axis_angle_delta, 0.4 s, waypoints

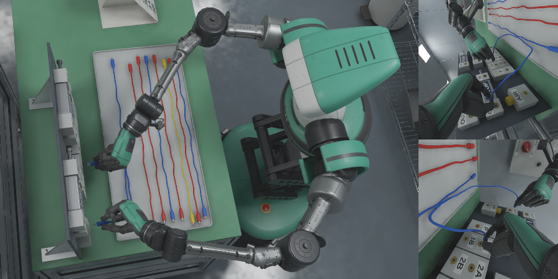R 747 73 121, 85 -1 -52, 1 100 0, 0, tips 14 36 124, 16 57 125, 7 45 63, -10 43 56, -22 42 51. L 746 263 197, 85 -2 -53, 3 100 0, 1, tips 14 -36 125, 16 -57 126, 7 -45 63, -10 -43 56, -22 -42 51. Base. Camera 720 570 1592, -19 -33 -93, -97 20 13

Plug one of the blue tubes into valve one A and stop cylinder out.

right position: -0.1 0.0 0.0; rotation: 0.38 -0.81 -0.44 0.1; gripper: 0.0; thumb: 0.2 0.6 -0.2; index: 0.1 -0.5 -0.2; middle: 0.0 0.0 0.2; ring: 0.0 -0.1 0.1; little: 0.0 0.0 0.1
left position: -0.1 0.0 0.1; rotation: 0.14 -0.70 0.70 0.3; gripper: 0.0; thumb: 0.1 -0.8 -0.2; index: 0.1 0.7 -0.2; middle: 0.0 0.1 0.3; ring: 0.0 0.1 0.1; little: 0.1 0.1 0.1
base: 0.0 0.0 0.0
